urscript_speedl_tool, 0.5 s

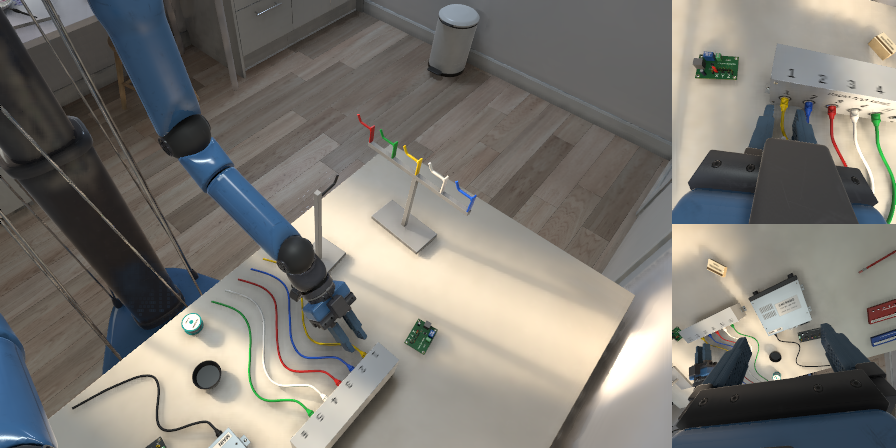R -204 593 16, 8 100 -2, -83 6 -56, 94. L 57 873 338, 54 67 -51, -68 0 -73, 28. Base. Camera 1733, 2 81 59, 100 -2 0

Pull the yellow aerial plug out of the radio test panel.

speedl(in_tool([0.000, 0.000, 0.000, 0.00, 0.00, 0.00]), a=5) # right
rq_move(0) # right
speedl(in_tool([-0.014, -0.001, 0.068, 0.00, 0.00, 0.00]), a=5) # left
rq_move(179) # left
set_base([0.000, 0.000, 0.000])
